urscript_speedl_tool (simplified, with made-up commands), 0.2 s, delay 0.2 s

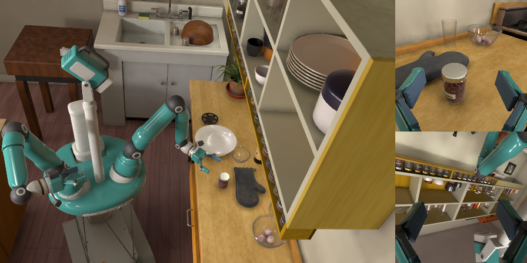R -354 1166 931, 81 8 58, -56 38 74, 96. L 238 1456 1263, 80 10 -59, -59 0 -81, 96. Camera 1585, 7 69 72, 100 -10 0

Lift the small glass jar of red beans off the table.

right: speedl(in_tool([0.000, 0.000, 0.000, 0.00, 0.00, 0.00]), a=5)
right: rq_move(0)
left: speedl(in_tool([-0.015, -0.006, 0.008, 0.02, -0.04, -0.01]), a=5)
left: rq_move(0)
